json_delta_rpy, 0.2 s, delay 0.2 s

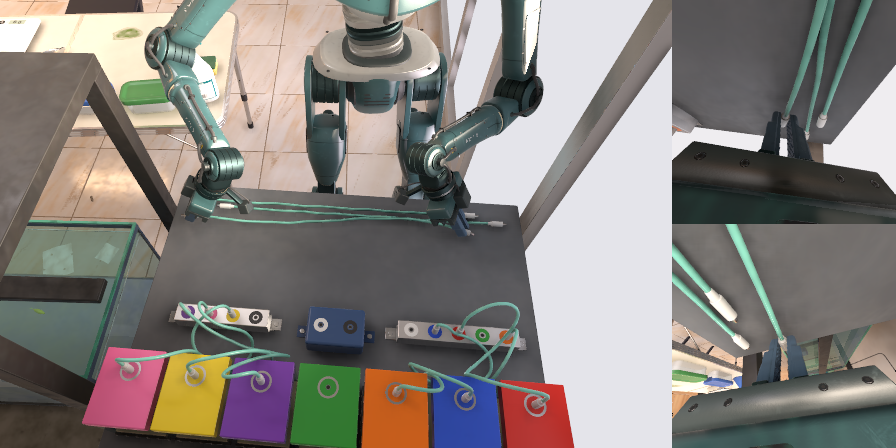R 334 -433 31, -4 -53 -85, 99 -13 4, 10. L 391 166 31, 24 49 -84, -92 38 -4, 10. Base. Camera 907 -117 881, -53 1 -85, 3 100 -1

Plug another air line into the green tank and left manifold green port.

{"right": {"position": {"x": 34.6, "y": 3.7, "z": 21.4}, "rotation": {"roll": 5.0, "pitch": -3.8, "yaw": -3.6}, "grip": 0.00}, "left": {"position": {"x": 29.6, "y": -7.5, "z": 18.9}, "rotation": {"roll": -6.4, "pitch": -1.9, "yaw": 4.8}, "grip": 0.00}}
